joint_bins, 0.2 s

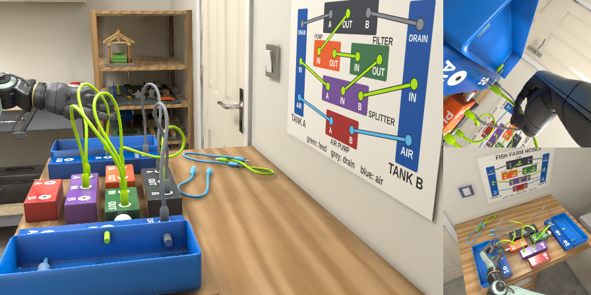R joints -56 13 102 -69 -71 -34, 578 301 158, 70 -71 -10, 69 71 -14, 0, tips 22 47 129, 25 64 132, 8 54 76, -14 51 68. Torso joints 699. Base. Camera 584 -833 371, 22 94 -25, 97 -22 0

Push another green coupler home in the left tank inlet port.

127 126 126 122 131 134 0 128 128 128 128 128 128 128 128 128 128 128 128 128 128 128 128
